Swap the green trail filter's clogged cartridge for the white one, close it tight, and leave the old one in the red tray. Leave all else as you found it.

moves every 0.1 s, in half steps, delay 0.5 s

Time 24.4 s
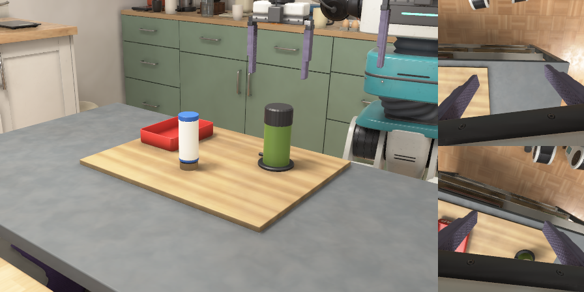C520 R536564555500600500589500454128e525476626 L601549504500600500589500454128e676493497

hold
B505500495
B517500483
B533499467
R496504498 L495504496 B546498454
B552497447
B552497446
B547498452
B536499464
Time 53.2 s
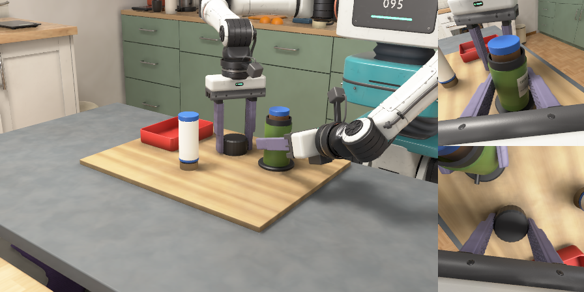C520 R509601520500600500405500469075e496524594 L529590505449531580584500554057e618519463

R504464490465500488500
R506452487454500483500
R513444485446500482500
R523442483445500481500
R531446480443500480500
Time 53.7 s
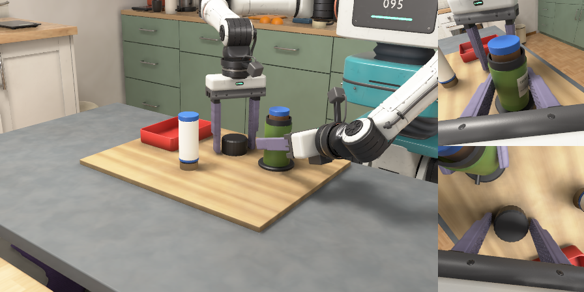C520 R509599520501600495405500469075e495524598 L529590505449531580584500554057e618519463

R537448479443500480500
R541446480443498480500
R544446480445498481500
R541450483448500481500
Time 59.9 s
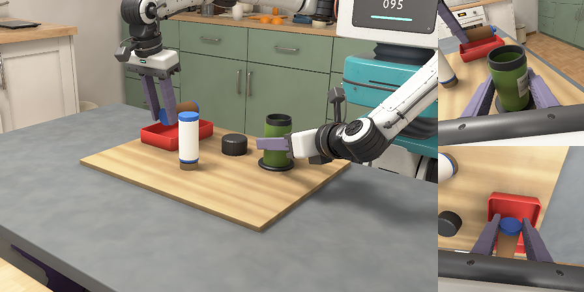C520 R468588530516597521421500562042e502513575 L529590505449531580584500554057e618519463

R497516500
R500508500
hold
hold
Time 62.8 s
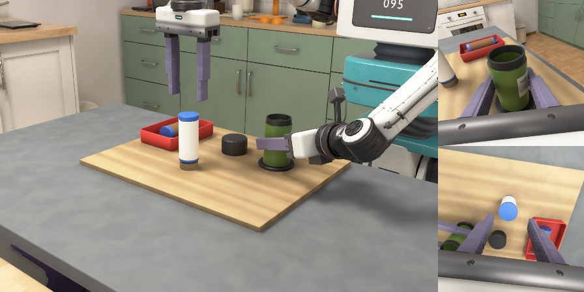C520 R484563496500600501421499561066e512499565 L529590505449531580584500554057e618519463

R498522499
R498538499
R498548499
R498542499
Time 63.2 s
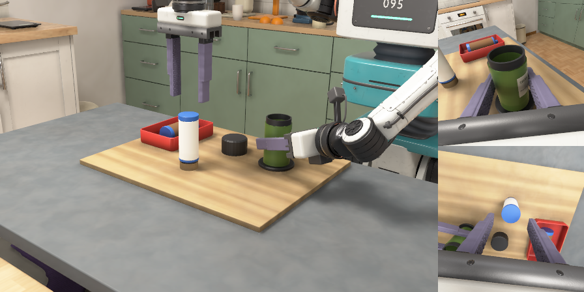C520 R484563496500600501421499561066e512499565 L529590505449531580584500554057e618519463

R498530499
R500514497
hold
hold
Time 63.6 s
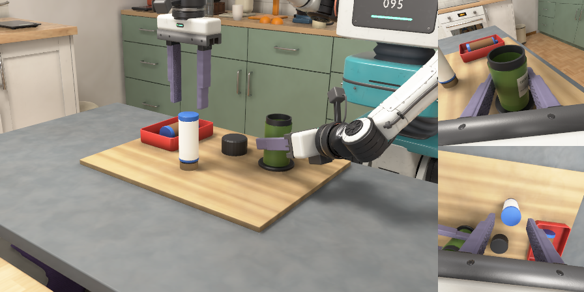C520 R484570495500600501421499561062e511502565 L529590505449531580584500554057e618519463

hold
R500500500500500500460
R500500500500500500460
R500500500500500500460
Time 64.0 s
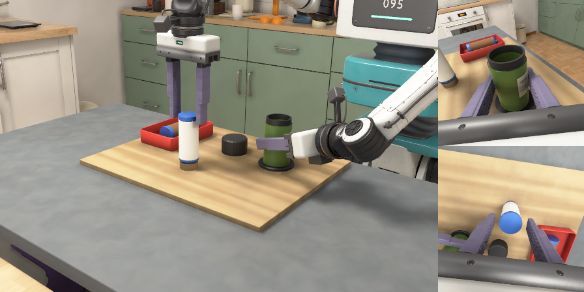C520 R484575495500600501421499561062e511504565 L529590505449531580584500554057e618519463

hold
R500500500500500500460
R500500500500500500460
R500500500500500500490
R500500500500500500490
R500494500500500500490
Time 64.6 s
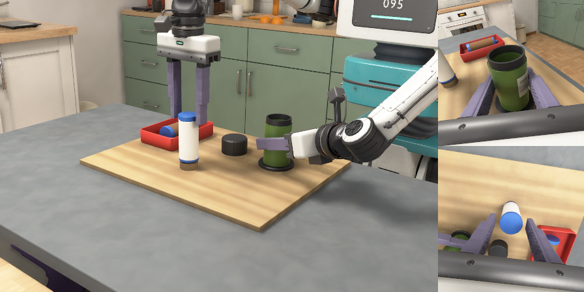C520 R484575495500600501421499561042e511504565 L529590505449531580584500554057e618519463

R500486500500496500500
R500470500498492499500
R500454500498486499500
R511442502500484500500
R533438505500482500500
R553438507500482500500
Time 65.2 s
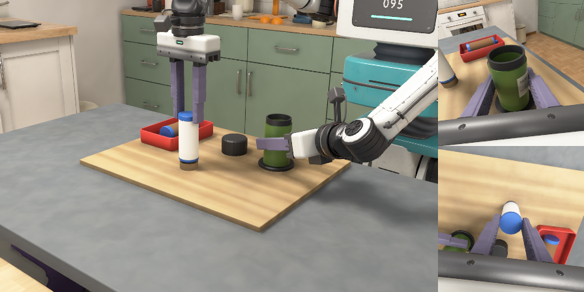C520 R484573495500600501420499560042e511503565 L529590505449531580584500554057e618519463

R567440508500482500500
R576442508500480500500e510452522
R580444509501480498500
R584454510501480498500
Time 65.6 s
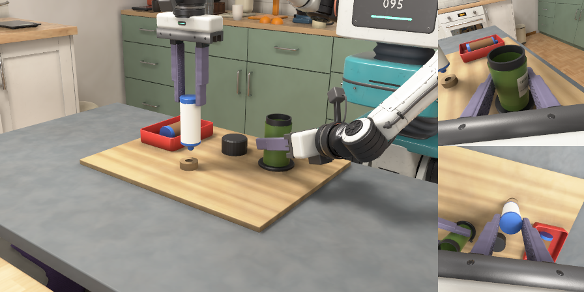C520 R487562495500600500414500551042e512498566 L529590505449531580584500554057e618519463

R590468510498480499500
R591482511498480499500
R589494511501482498500
R576502508501486498500
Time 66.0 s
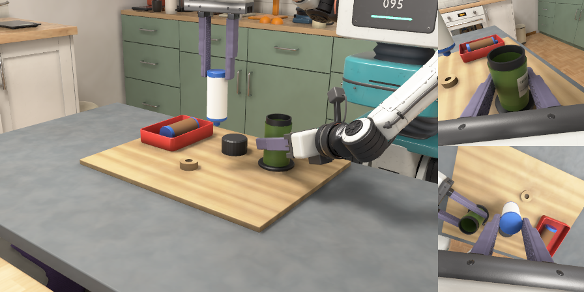C520 R503549497500600500407499537042e514488571 L529590505449531580584500554057e618519463

R554502505501490498500
R531502504500492497500
R513500501
R503500500500500500500
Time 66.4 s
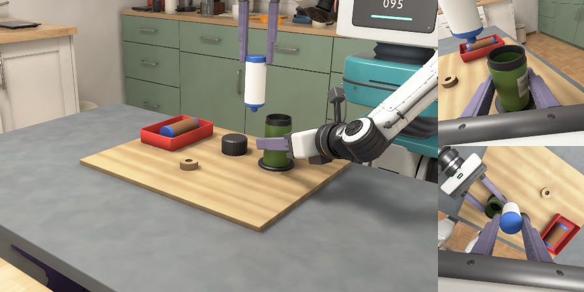C520 R523545499499600500403500523042e515482574 L529590505449531580584500554057e618519463

R500500500
hold
R497504500
R497514500
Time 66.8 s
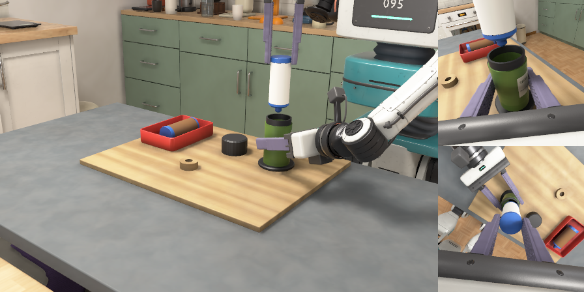C520 R531545500500600500401501517042e516482574 L529590505449531580584500554057e618519463

R500526500
R500538500e494508500
R500548500e493512499
R500554500e491518498
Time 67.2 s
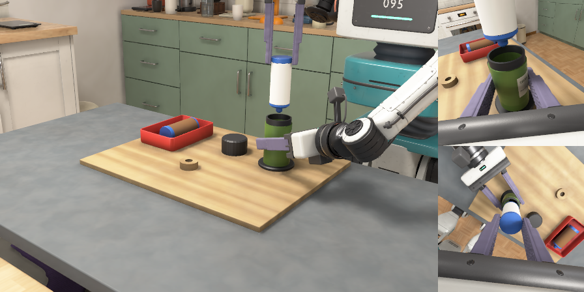C520 R531546500500600500402500517042e516482574 L529590505449531580584500554057e618519463

R500560500e488522495
R500566500e487526494
R500562500e490524494
R500546500e494516495
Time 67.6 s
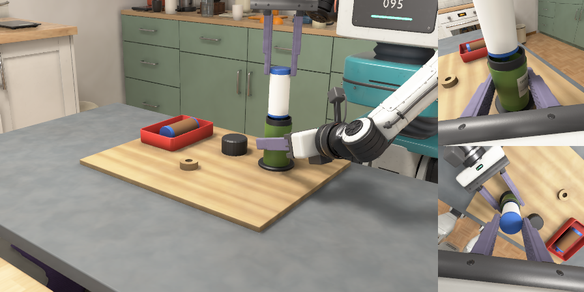C520 R531554500500600500402500517042e515484573 L529590505449531580584500554057e618519463

R500530500
R500518500
R499512502
hold
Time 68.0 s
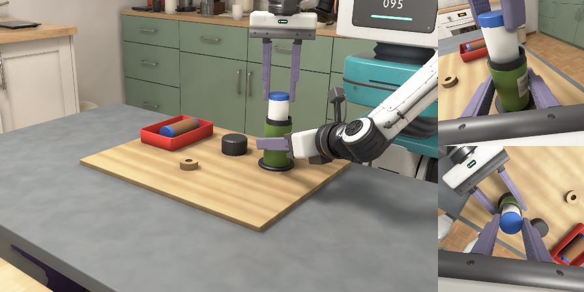C520 R531568500500600500402500517042e512489572 L529590505449531580584500554057e618519463

hold
R500502500500500500540
R500502500500500500540
R500502500500500500540
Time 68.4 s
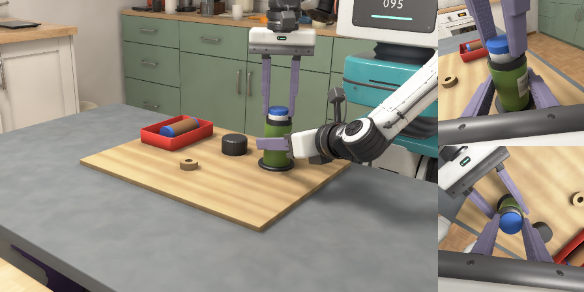C520 R531573500501600500402501517042e512491571 L529590505449531580584500554057e618519463

R500502500500500500539
hold
hold
R500490500500498500500
R500476500500494500500
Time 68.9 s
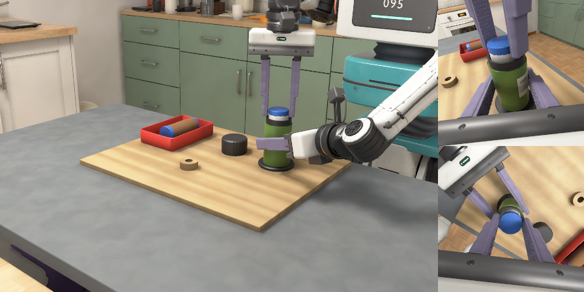C520 R531573500501600500402501517067e511491571 L529590505449531580584500554057e618519463

R488466511500488500500
R465466531500480500500
R442476550500474500500
R428492564500474500500
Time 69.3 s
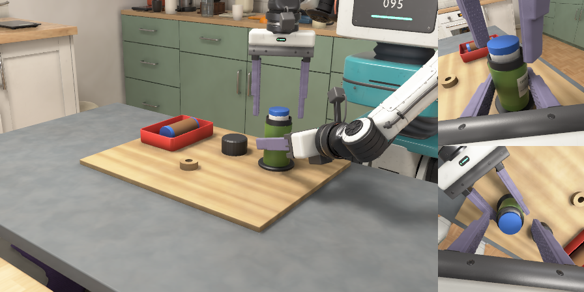C520 R531573500501600500401501517084e511491571 L529590505449531580584500554057e618519463

R426518566500474500500
R433544561502472501500e470526561
R450568544502470501500e478530540
R476586521500472500500
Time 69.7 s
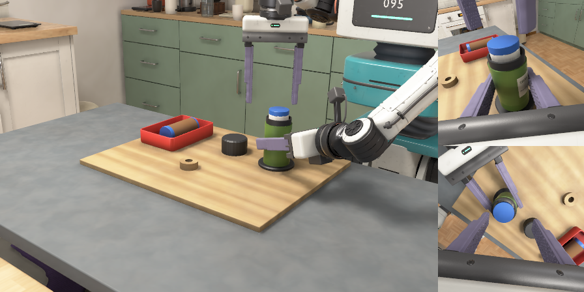C520 R524566506501600499400501503084e508490580 L529590505449531580584500554057e618519463

R493586508500478500500
R499564502502486501500
R500538500502492501500
hold
